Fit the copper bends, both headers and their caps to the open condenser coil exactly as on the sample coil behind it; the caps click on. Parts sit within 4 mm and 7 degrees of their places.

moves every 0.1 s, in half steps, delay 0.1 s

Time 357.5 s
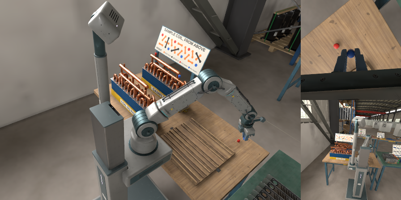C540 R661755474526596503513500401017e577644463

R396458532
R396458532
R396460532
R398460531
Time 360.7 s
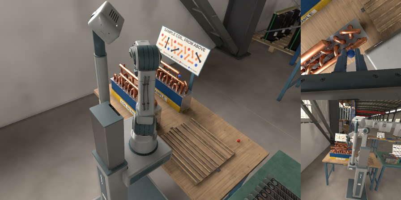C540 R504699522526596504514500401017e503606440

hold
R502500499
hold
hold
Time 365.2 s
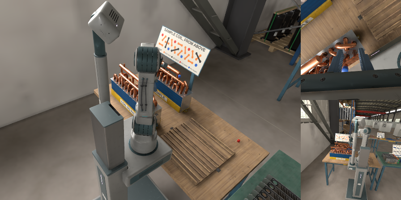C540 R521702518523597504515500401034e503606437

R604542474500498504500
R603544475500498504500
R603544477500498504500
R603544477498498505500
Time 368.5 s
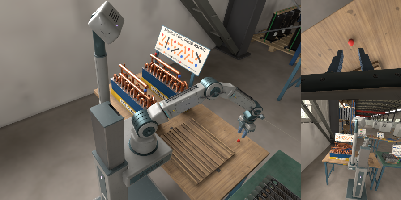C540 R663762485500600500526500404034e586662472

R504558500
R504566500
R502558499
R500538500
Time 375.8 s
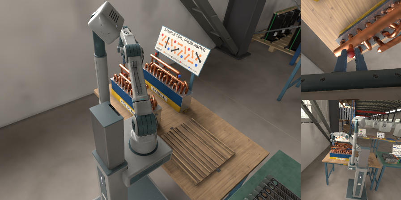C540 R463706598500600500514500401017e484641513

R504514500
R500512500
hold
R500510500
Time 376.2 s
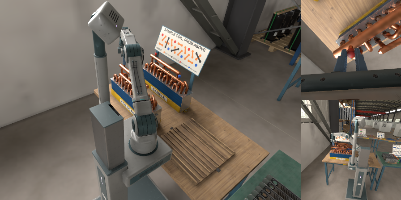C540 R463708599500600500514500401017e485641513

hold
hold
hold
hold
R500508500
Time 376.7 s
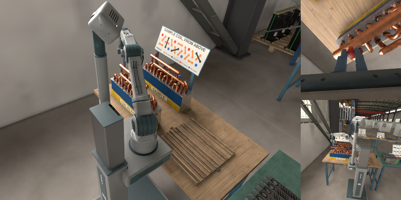C540 R463708599500600500514500401017e485641513

R500516500
R500518500
R502518499
R502514499
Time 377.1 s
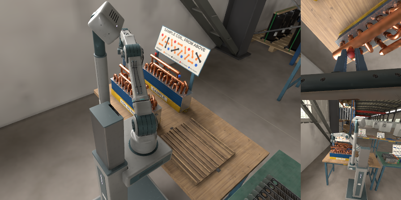C540 R463709598500600501514501401017e485641513

R502508499
R502506499
hold
hold
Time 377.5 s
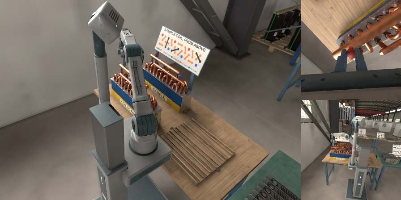C540 R463709598500600501514501401017e485641513

R500500500500500500500
hold
hold
hold
R500500500500500500517
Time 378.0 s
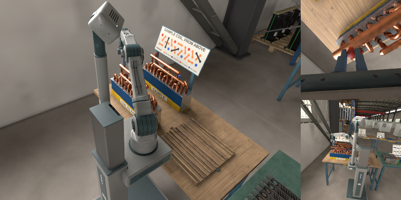C540 R463709599500600501514501401017e485641513

hold
hold
hold
R502494499
R502480499497500499500
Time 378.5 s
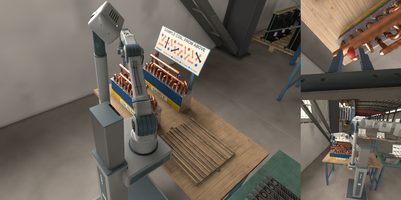C540 R463709599500600501514501401034e485641513

R501462493497494499500
R500442480500484500500
R499434461500474500500
R497442438500466500500
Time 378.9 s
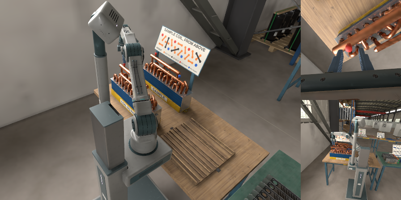C540 R463700596500600500521500402034e485639512

R495458424500460500500
R495462417500458500500
R496464419498460501500
R497470427498464501500
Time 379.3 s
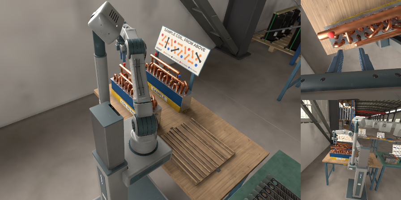C540 R462691581500600501547501412034e488626499

R497476438498472501500
R497480453500484500500
R498486470
R499494487499498498500
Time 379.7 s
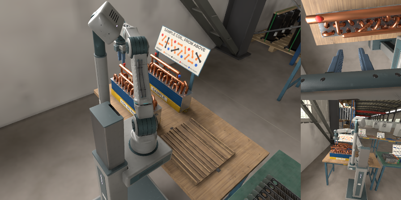C540 R461686569500600501561501421034e491618487

hold
hold
hold
hold
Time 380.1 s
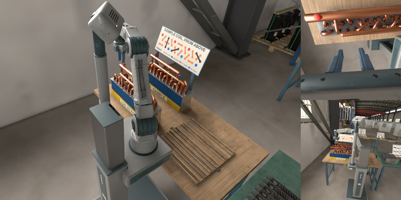C540 R461686568501600500562500421034e491618486

hold
hold
hold
hold
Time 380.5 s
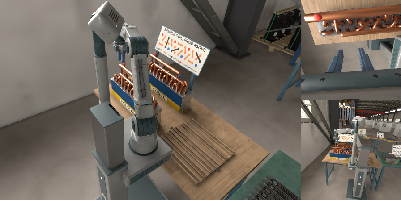C540 R461686568501600500562500421034e491618486

hold
hold
hold
hold
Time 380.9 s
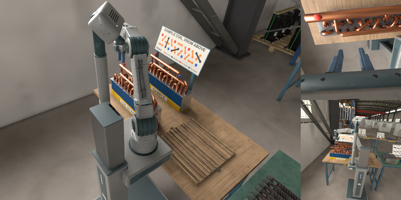C540 R461686568501600500562500421034e491618486

done
